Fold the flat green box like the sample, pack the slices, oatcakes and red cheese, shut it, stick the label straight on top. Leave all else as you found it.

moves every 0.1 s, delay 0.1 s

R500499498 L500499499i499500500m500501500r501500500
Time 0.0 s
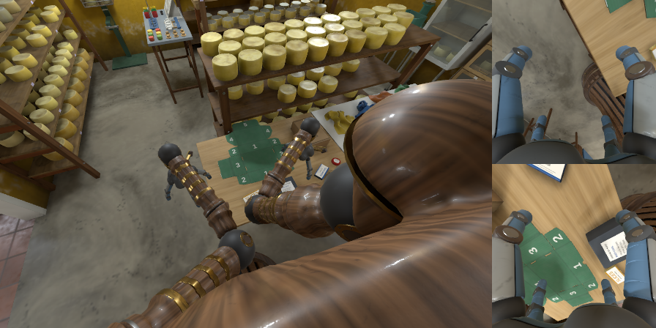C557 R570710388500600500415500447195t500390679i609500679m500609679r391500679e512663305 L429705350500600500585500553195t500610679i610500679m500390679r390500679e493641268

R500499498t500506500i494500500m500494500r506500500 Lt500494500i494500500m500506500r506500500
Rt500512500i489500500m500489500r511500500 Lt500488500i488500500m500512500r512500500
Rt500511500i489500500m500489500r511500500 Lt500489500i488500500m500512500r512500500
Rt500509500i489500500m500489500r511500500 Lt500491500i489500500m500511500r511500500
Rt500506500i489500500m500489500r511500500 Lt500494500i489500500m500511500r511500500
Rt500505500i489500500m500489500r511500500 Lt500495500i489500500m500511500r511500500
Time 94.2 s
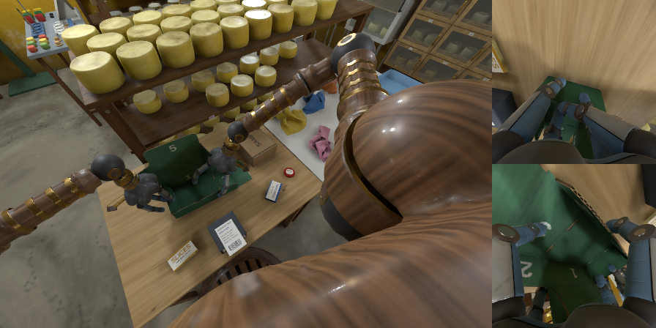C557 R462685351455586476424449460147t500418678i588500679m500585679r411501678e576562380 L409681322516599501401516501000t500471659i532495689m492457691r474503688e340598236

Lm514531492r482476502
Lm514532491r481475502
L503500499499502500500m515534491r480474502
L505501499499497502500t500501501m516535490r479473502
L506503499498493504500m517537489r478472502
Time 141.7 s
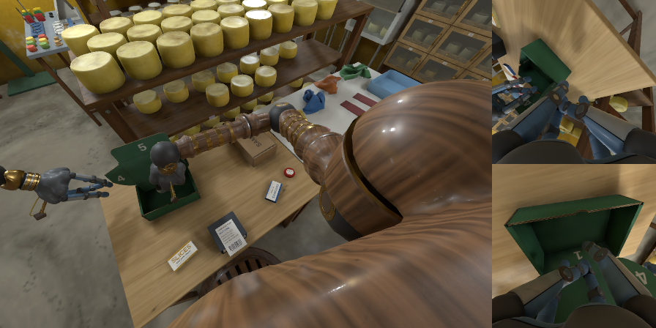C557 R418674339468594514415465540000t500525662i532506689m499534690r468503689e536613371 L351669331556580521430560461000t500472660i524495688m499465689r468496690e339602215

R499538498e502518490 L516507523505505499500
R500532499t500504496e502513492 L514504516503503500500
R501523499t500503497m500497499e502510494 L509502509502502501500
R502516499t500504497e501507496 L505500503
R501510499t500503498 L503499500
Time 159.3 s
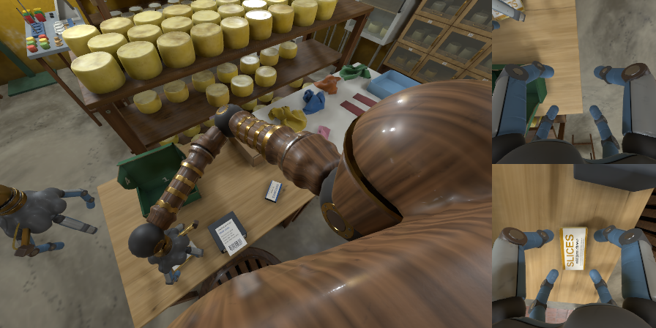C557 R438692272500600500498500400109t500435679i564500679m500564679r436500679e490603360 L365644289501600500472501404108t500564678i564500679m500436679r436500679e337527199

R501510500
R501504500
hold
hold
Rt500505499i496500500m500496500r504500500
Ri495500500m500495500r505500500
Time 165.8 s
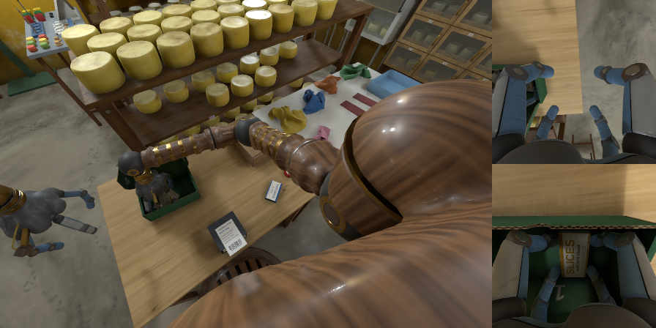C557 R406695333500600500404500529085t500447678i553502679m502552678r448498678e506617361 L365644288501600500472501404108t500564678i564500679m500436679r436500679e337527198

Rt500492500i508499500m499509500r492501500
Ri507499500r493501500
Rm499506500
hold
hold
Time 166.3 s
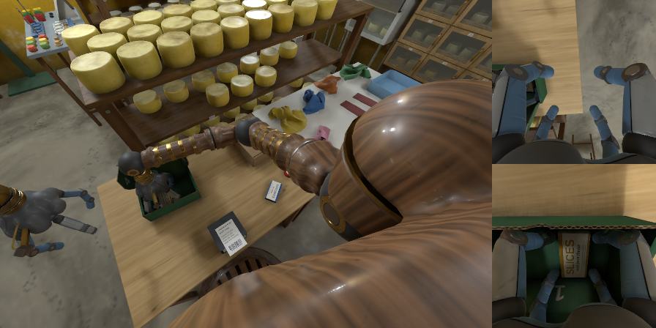C557 R406695333500600500404500529102t500439678i561500679m500561678r440499678e506617361 L365644288501600500472501404108t500564678i564500679m500436679r436500679e337527198

hold
R501488500t500497500i503500500m500504500r496501500 L508505492
R502476500501500500500 L515511484499499500500
R505467500504500503500i503500500e503486510 L521516476499498500500
R508464498508500507500e509486512 L526519471499497500500
R511464496510500507500e508486511 L527518472500497500500
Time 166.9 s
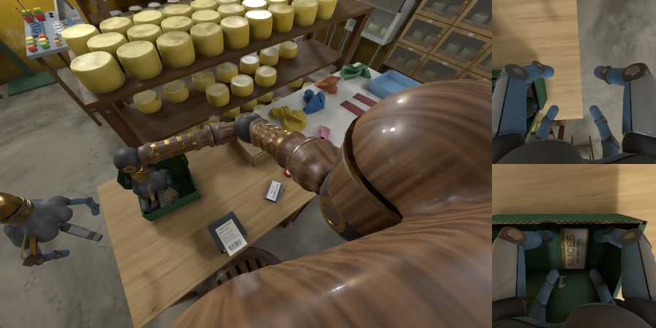C557 R407684333496600505405495529108t500436678i563500679m500564678r436500678e509612365 L371650280501600499474500404108t500564678i564500679m500436679r436500679e337530195

R514468494509501505500e504488508 L523515476501498500500
R521476497507503502500e508492507 L516511482
R530484501505505501500e517497507 L510506490500499500500
R542491507503507500500e531502509 L506502496
R552495513501508500500e543505510
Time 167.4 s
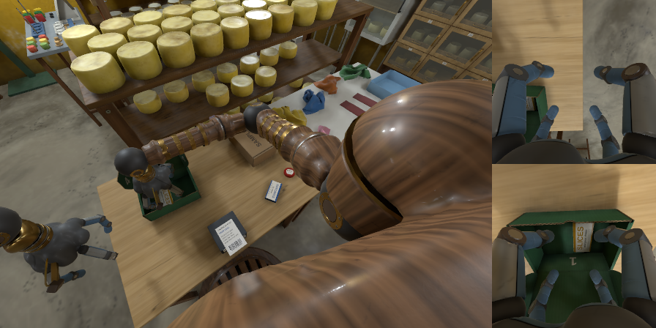C557 R416671332490598519407484532108t500436678i564500679m500564678r436500678e515608370 L380656271501600501477501403108t500564678i564500679m500436679r436500679e336534192

R558496516499508500500e553505509
R560497517498508500500e559505506
R560498518497508500500e563504502
R559498519496509499500e565503499
R558498522495512499500e566503494
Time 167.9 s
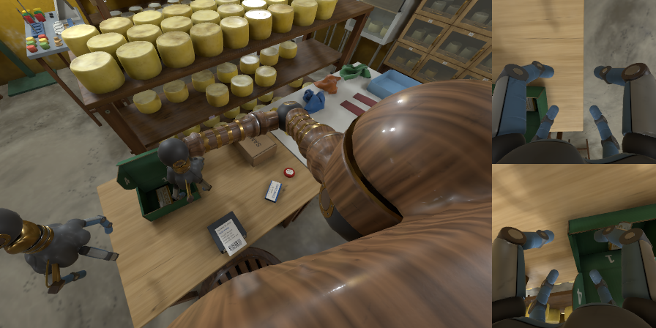C557 R446669340491598519413483546108t500436678i564500679m500564678r436500678e546611373 L380656270501600500477500403108t500564678i564500679m500436679r436500679e336534191

R558498525494515499500e566503488
R558498526493517499500e565502484
R557498526493518499500e562501480
R557497526493518498500e558499477
R557497525494517498500e555496475
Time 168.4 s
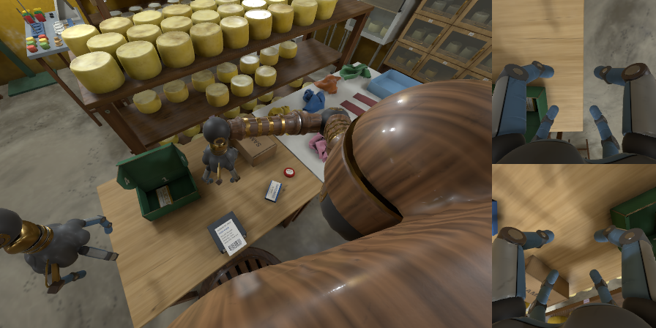C557 R477667353494599510429489570108t500436678i564500679m500564678r436500678e583612365 L380656270501600500477500403108t500564678i564500679m500436679r436500679e335534191

R557497524495516498500e552495473
R558496523496516498500e549493472
R557495522497515498500
R555496520498513498500e540489472
R547497516499510498500e535474482
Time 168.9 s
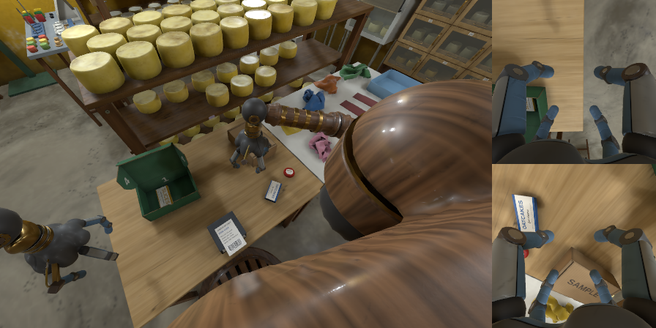C557 R509666366498600502454498589109t500436678i564500679m500564678r436500678e612610348 L379656271501600500477500403108t500564678i564500679m500436679r436500679e335534191

R537497513499508499500e528470489
R525498509499506499500
R515499505
R507499502500501499500
hold
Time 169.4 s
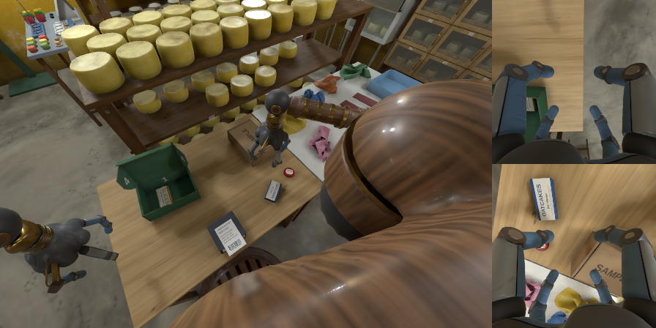C557 R527665372500600500466500594109t500436678i564500679m500564678r436500678e626600340 L379656271501600500477500403108t500564678i564500679m500436679r436500679e335534192

hold
hold
hold
hold
R499499499 L500500498
hold
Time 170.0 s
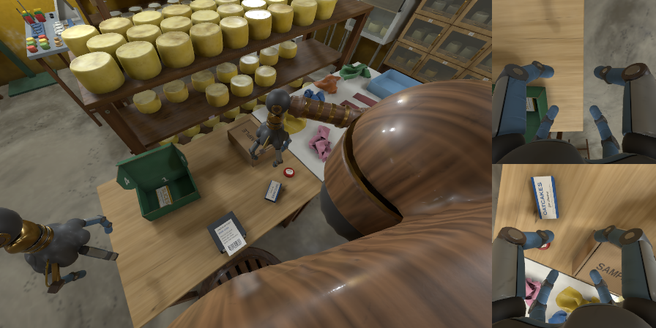C557 R528665373501600500467500594109t500436678i564500679m500564678r436500678e626600340 L379656271501600500477500403108t500564678i564500679m500436679r436500679e335534192

L500500498
hold
L500500499
B499500500
B492503501
B479507503
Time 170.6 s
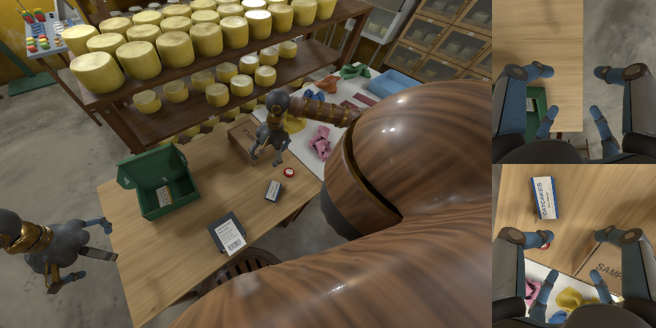C557 R527665372501600500467500594109t500436678i564500679m500564678r436500678e626600340 L379656270501600500477500403108t500564678i564500679m500436679r436500679e335534191

B465512505
B454516507
B448518508
B448517508
B452516507
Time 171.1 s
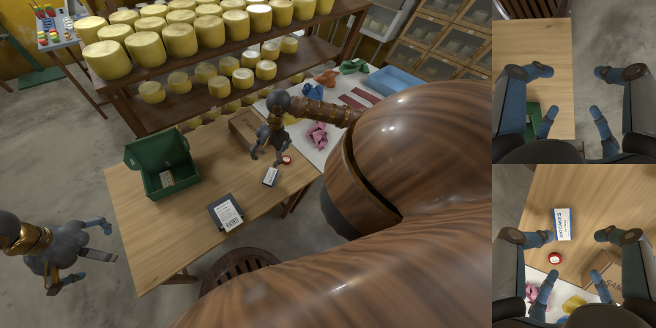C557 R528664372500600500467500594109t500436678i564500679m500564678r436500678e626600343 L379656270501600500477501403108t500564678i564500679m500436679r436500679e334533195

B461513506
B474509504
B489504502
hold
hold
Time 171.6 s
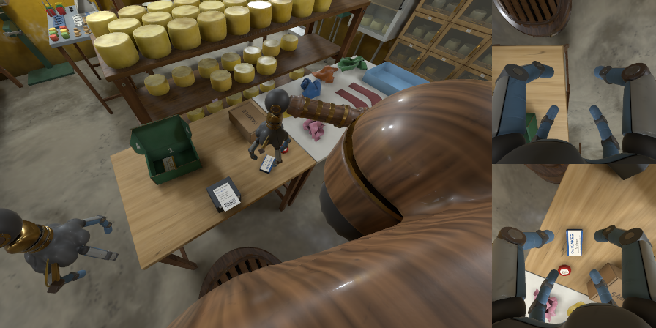C557 R527664374501600500467500594109t500436678i564500679m500564678r436500678e625600342 L379656271501600501477501403108t500564678i564500679m500436679r436500679e334534193

hold
hold
hold
hold
hold
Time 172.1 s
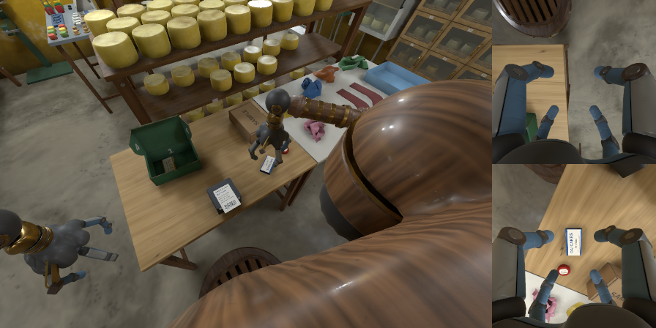C557 R527664373500600500467500594109t500436678i564500679m500564678r436500678e626600340 L379656270501600500477500403108t500564678i564500679m500436679r436500679e335534191

hold
hold
R502510502
R504521505
R505531508
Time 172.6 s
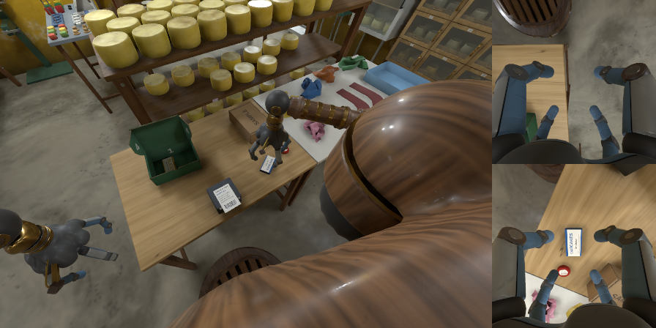C557 R528668373501600500467501594109t500436678i564500679m500564678r436500678e626601339 L379656270501600500477500403108t500564678i564500679m500436679r436500679e335534191

R506536510
R505538509
R505537508e498512494
R503532504e498511495
R501525501501500501500e497510496
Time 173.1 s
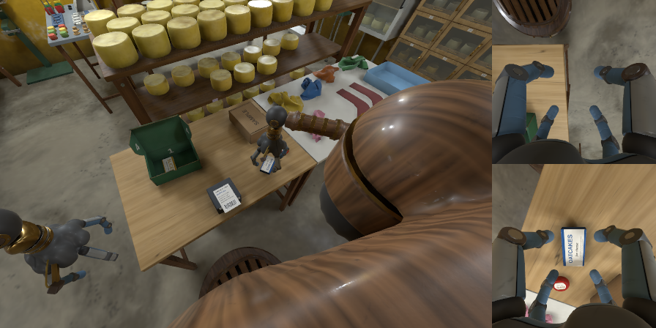C557 R530688379501600499467501594109t500436678i564500679m500564678r436500678e625609336 L379656270501600500477500403108t500564678i564500679m500436679r436500679e335534191

R501518500
R501512499
R500505499
R500501499
hold
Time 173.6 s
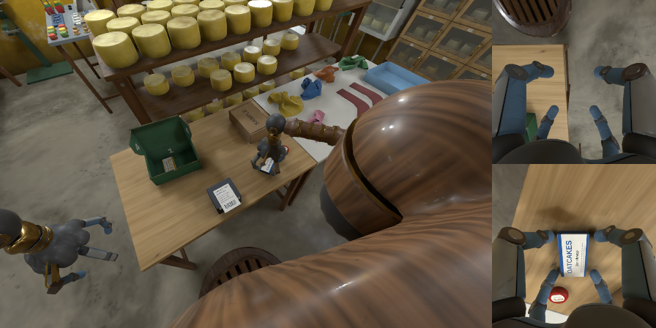C557 R530696379500600500467500594109t500436678i564500679m500564678r436500678e624612334 L379656270501600500477500403108t500564678i564500679m500436679r436500679e335534191

hold
Rt500502500i497500500m500498500r502500500
Rt500504500i495500500m500495500r505500500
hold
Rt500504500i495500500m500496500r504500500
Rt500504500i495500500m500496500r504500500
Rt500504500i495500500m500496500r504500500
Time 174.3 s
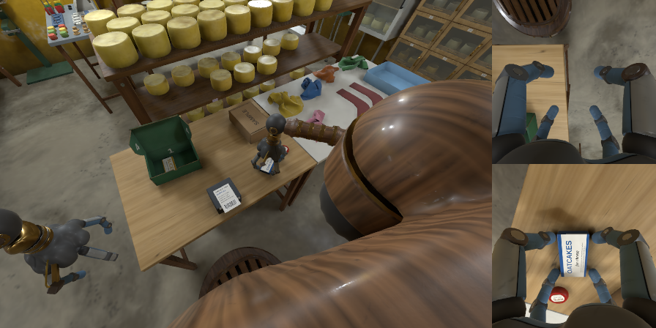C557 R530696379500600500467500594099t500441678i559500679m500560678r441500678e624612334 L379656270501600500477500403108t500564678i564500679m500436679r436500679e335534191

Rt500504500i495500500m500496500r504500500
Rt500504500i495500500m500496500r504500500
Rt500504500i495500500m500496500r504500500
Rt500504500i495500500m500496500r504500500
Rt500504500i495500500m500496500r504500500
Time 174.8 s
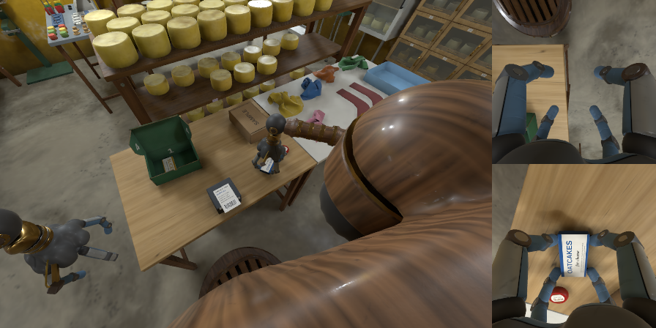C557 R530696379500600500467500594087t500447678i551500679m500554678r447500678e624612334 L379656270501600500477500403108t500564678i564500679m500436679r436500679e335534191

Rt500499500i500499500m500496500r504500500
Ri501499500m500496500r504500500
Rt500501500i498499499m500499500r501500500
Rt500505500i492500499m499496499r505500499
Rt500508498i488500497m499491497r509500497
Rt500508498i487500497m499488497r512500497
Ri489498497r511501497
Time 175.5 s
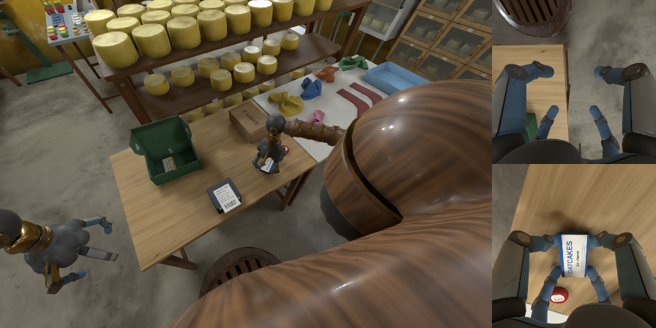C557 R530696379500600500467500594079t500450678i548501679m501549678r451499678e624612334 L379656270501600500477500403108t500564678i564500679m500436679r436500679e335534191

Ri489497497m499491498r510503498
Rm498492498
Ri490496497
R500497499
R500488499
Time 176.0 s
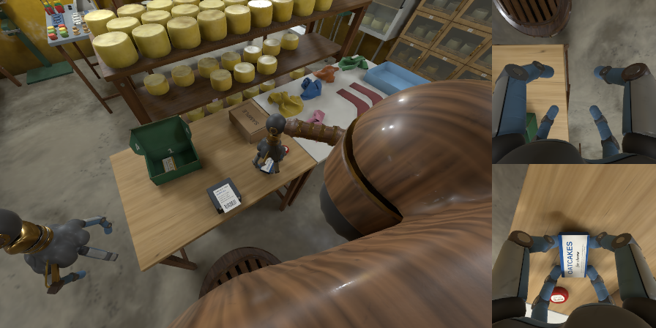C557 R530696379500600500467500594077t500450678i547502678m502547678r452498678e624612334 L379656270501600500477500403108t500564678i564500679m500436679r436500679e335534191

R500478499i490496497r509504497
R498472499500499500500
R493470499500498500500
R481471499501496500500i490495497m496493498r509505497
R469475498501494500500e481492528
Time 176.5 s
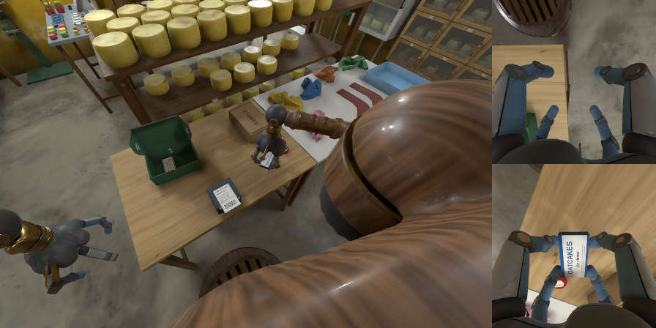C557 R528683379500600501465499594077t500450678i547501678m502547678r452499678e624608336 L379656270501600500477500403108t500564678i564500679m500436679r436500679e335534191

R458481497501492501500e472494533
R451485497502490501500
R447490496503489501500
R447494496503489501500
R447496497502489501500t500507498i490494497m495493498
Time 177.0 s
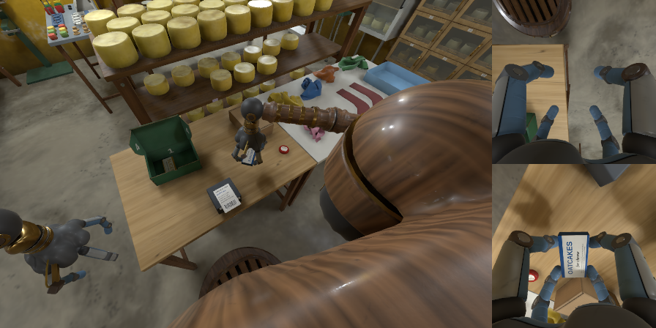C557 R502674378498600504448496586077t500450678i547501678m502547678r452499678e608606353 L379656270501600500477500403108t500564678i564500679m500436679r436500679e335534191

R447497497502489501500e452499529
R447498496503489501500e451497526
R447497497503489501500e451498522
R447497497502489502500e450498519
R447497497502489502500i490493496r508506497e450496517
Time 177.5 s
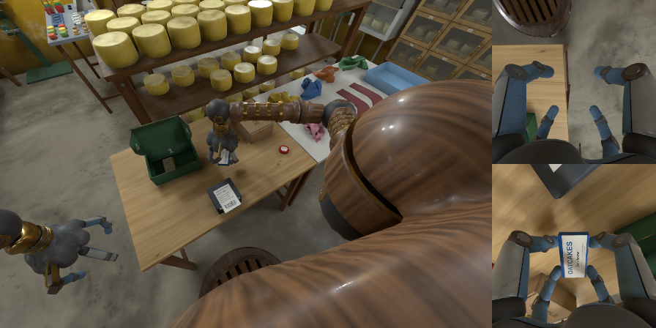C557 R472673377497600507432493573077t500450678i547501678m502547678r452499678e582606369 L379656270501600500477500403108t500564678i564500679m500436679r436500679e335534191

R447496497503489501500e448495514
R447496497503490501500e447495511
R447496497503489500500e447493509
R448496497503489500500e446490507
R447496498503489500500i490493497m494493498r509506498e446489504
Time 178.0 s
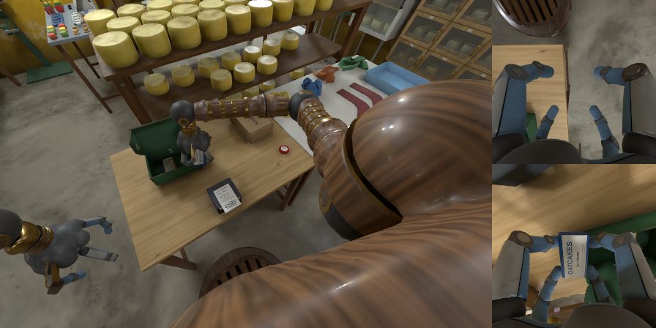C557 R442672375495599510418490556077t500451678i547501678m502547678r452499678e552603376 L379656270501600500477500403108t500564678i564500679m500436679r436500679e336534191

R448496498503489500500e446491500
R448497497503490501500e448491497
R450499498503490501500e451492494
R457502498504491501500e458493493
R465503498504493502500
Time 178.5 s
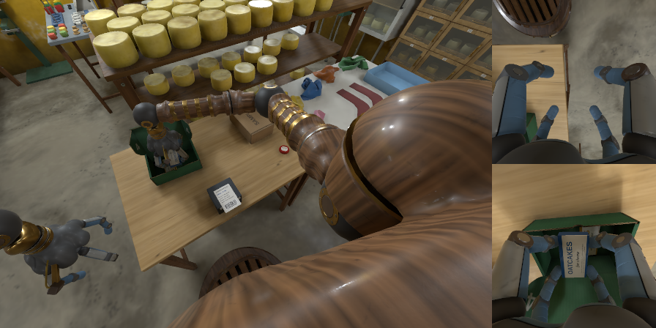C557 R413671374494599514408490538077t500451678i547501678m502547678r452499678e523597376 L380657270501600500477500403108t500564678i564500679m500436679r436500679e336534191

R477502499503495502500
R488501501502497502500
R496500501
Rm493493498r510507497
hold
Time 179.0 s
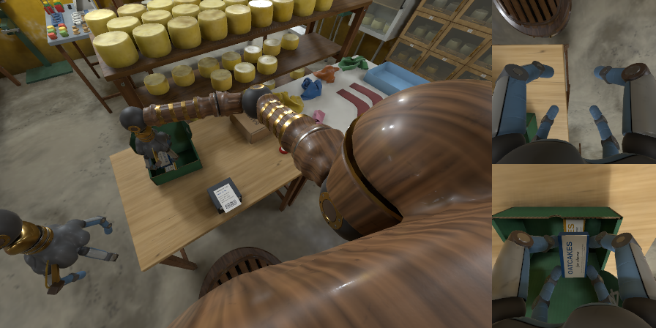C557 R403672374492598517406487531077t500451678i547501678m502547678r452499678e512595374 L380656270501600500477500403108t500564678i564500679m500436679r436500679e336533191

hold
hold
hold
R503499500
hold
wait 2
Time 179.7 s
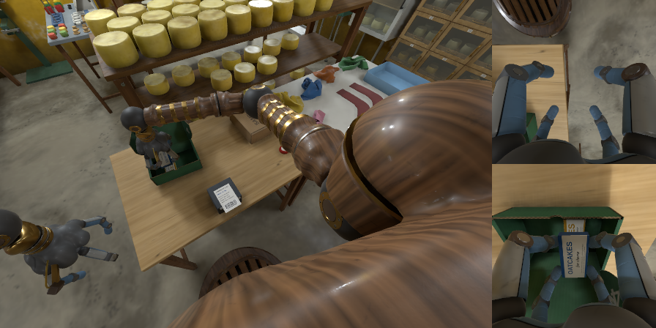C557 R403672374491598517406486532077t500451678i547501678m501547678r452500678e513596374 L380656270501600500477500403108t500564678i564500679m500436679r436500679e336533191

R501508502497500499500
R500517503494500497500
R499524504491500496500
R498527505490500495500
R500525503492500496500e484508491
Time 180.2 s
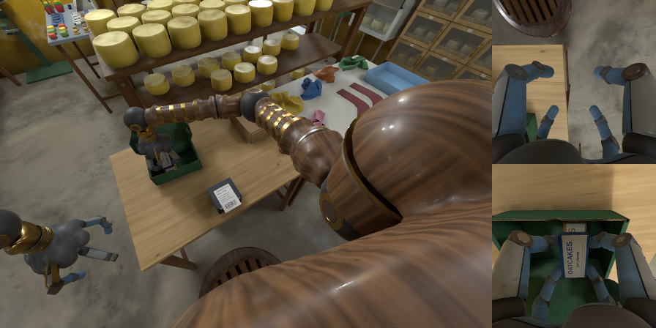C557 R403679375496600509406493533077t500451678i547501678m501547678r452500678e510599372 L380656270501600500477500403108t500564678i564500679m500436679r436500679e336533191

R501519501495500498500e489506493
R502512500e494505495
R502508499
hold
R501500500
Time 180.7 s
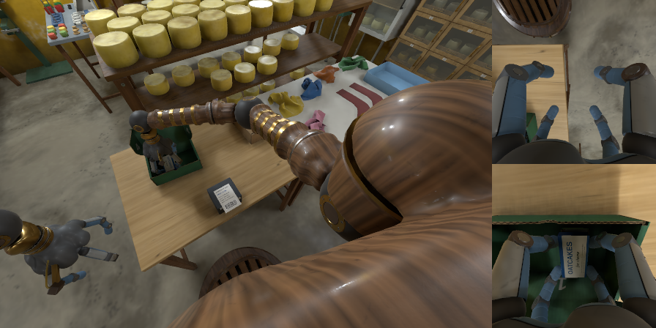C557 R403690376500600500406500533077t500451678i547501678m501547678r452500678e506603369 L380657270501600500477500403108t500564678i564500679m500436679r436500679e336534191

hold
R501499500
Rt500505498i493496498m496494498r507504498
Rt500502500i498498500m498498500r502502500
Rt500499500i501500500m500501500r499500500
Rt500498500m500501500r499500500
Rt500498500i502499500m499502500r498501500
Rt500498500i502499500m499502500r497501500
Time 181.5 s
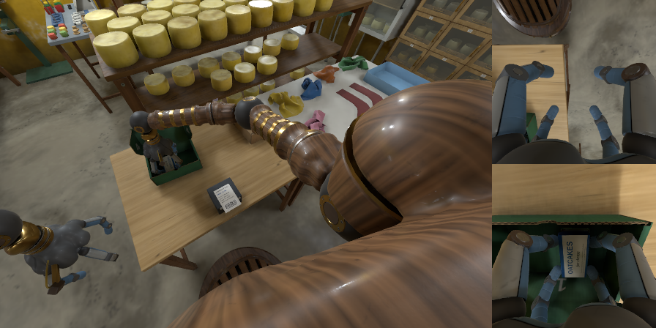C557 R403690376500600500406500533081t500449678i549502678m502549678r451498678e506603369 L380657270501600500477500403108t500564678i564500679m500436679r436500679e336534191

Rt500494500i508499500m499507500r493501500
Rt500491500i511498500m498510500r490501500
Rt500494500i508499500m499508500r493501500
hold
hold
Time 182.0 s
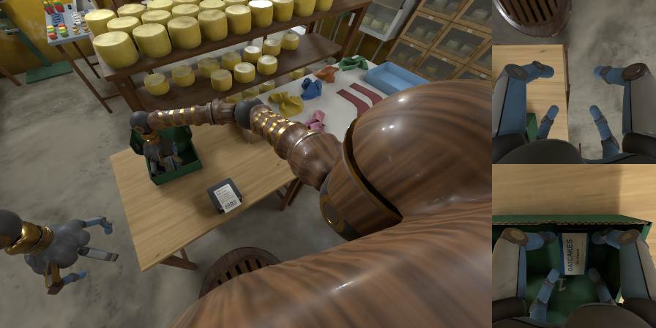C557 R403690376500600500406500533099t500440678i559500679m501559678r441500679e506603369 L380657270501600500477500403108t500564678i564500679m500436679r436500679e336534191

hold
R501488499
R502476499501500500500
R507470497505500503500
R512470495509500506500e522489513
R517473495511500506500
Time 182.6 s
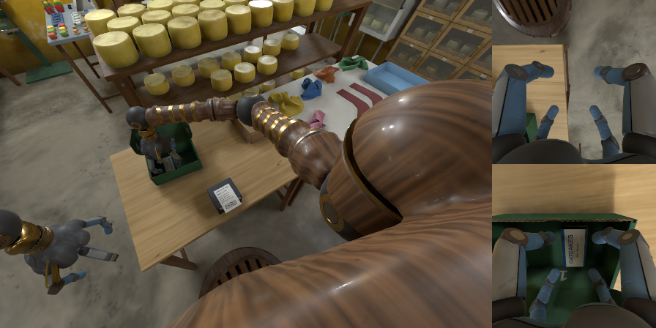C557 R404682376498600503406497533099t500440678i559500679m501559678r441500679e510600371 L380657270501600500477500403108t500564678i564500679m500436679r436500679e336534191

R523477496509501504500
R533484499505502502500
R544490503502504500500e539499509
R555497507499505499500e547502507
R561500509496506499500e553505504
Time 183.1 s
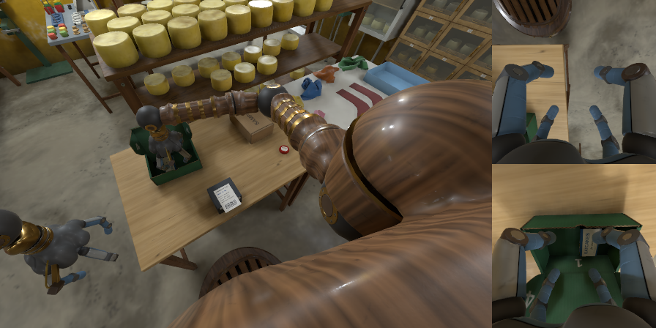C557 R419671375491598518407485535099t500440678i559500679m501559678r441500679e528597377 L380656270501600500477501403108t500564678i564500679m500436679r436500679e336534191

R563503509495507498500e555506501
R563504510495507498500e554505498
R562504511495507498500e555505494
R562504511495507498500e556505491
R563503511495507499500e556502488
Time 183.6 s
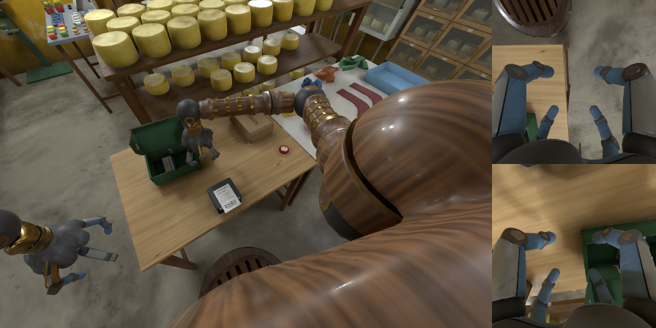C557 R452672380494599512412489547099t500440678i559500679m501559678r441500679e560599377 L379656270501600500477500403108t500564678i564500679m500436679r436500679e336534191

R563503511496507499500e555501485
R563502511497506499500e553499482
R562502510497506499500e552498479
R562501510498506499500e550496477
R562500510498506499500e548494475
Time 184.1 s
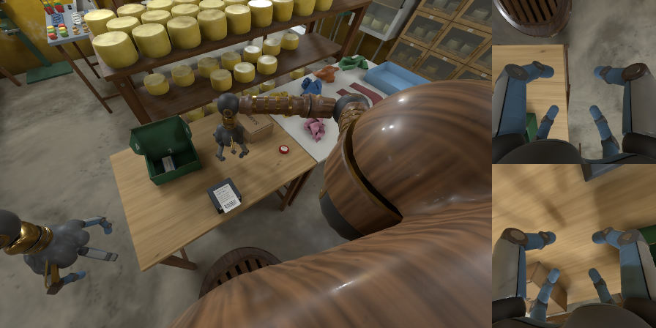C557 R486674385496600506419493558099t500440678i559500679m501559678r441500679e592600367 L379656270501600500477500403108t500564678i564500679m500436679r436500679e335534191

R562500510498506498500e545492474
R562500510498506498500e542492472
R561501510498507499500e539493470
R561500510498507499500e536492470
R561500510498506498500e533491471
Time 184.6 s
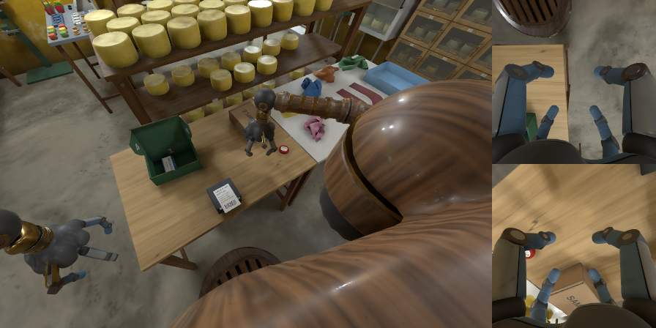C557 R520674391498600503426496567099t500440678i559500679m501559678r441500679e618596350 L379656270501600500477500403108t500564678i564500679m500436679r436500679e335534191

R559500509498506498500e528492472
R550500507498505499500e522492476
R540500506499504499500e516493482
R527500505500503499500e510495489
R516499502500502499500
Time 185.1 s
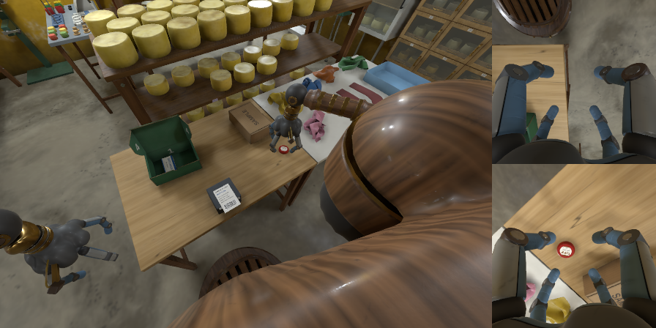C557 R549675396499600500433499574099t500440678i559500679m501559678r441500679e633592334 L379656270501600500477500403108t500564678i564500679m500436679r436500679e335534191

R507499500
R502499500
hold
hold
hold
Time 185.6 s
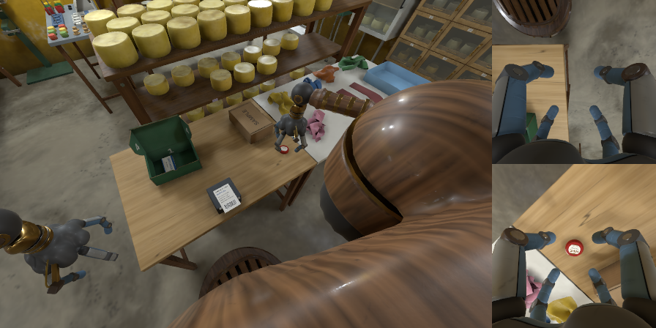C557 R554675397500600500434500576099t500440678i559500679m501559678r441500679e635591332 L379656270501600500477500403108t500564678i564500679m500436679r436500679e335534191

hold
R499499498
R498499498
hold
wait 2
R500509504t500504500i495500500m499496500r505500500
